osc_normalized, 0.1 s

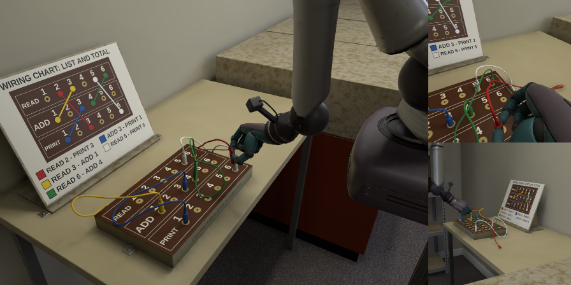R 421 74 135, 42 35 -84, 66 -75 1, 1, tips 18 35 106, 18 58 108, 6 45 63, -10 43 56, -22 42 51. Base. Camera 94 694 612, 44 -73 -52, -85 -52 0

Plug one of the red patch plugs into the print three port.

[0.022, 0.038, -0.076, 0.042, -0.040, 0.039, 1.00, 0.000, 0.000, 0.000, 0.000, 0.000, 0.000, 0.000, 0.000, 0.000, 0.000, 0.000, 0.000, 0.000, 0.000, 0.000, 0.000, 0.000, 0.000]
